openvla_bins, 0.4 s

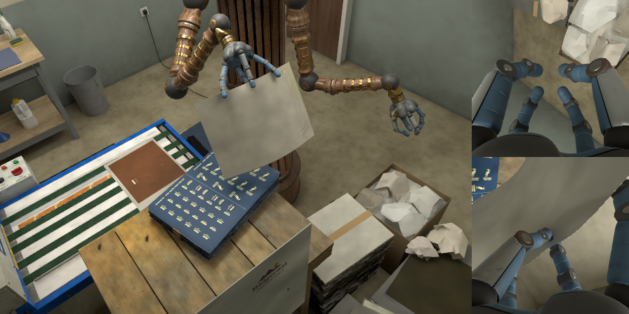R 59 -279 1433, 44 88 -19, 14 -28 -95, 0, tips 0 -11 182, 115 0 177, 0 7 183, -115 0 177. L 875 -133 1849, 54 77 34, -84 51 18, 42, tips 0 31 179, 30 0 179, 0 -30 179, -32 0 179. Camera 2322, -10 -68 -73

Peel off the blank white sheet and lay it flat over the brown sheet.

41 155 123 129 150 150 0 128 128 128 128 128 128 128 128 128 128 128 128 128 128 128 128 128 128 55 128 128 128 128 128 128 128 128 128 128 128 128
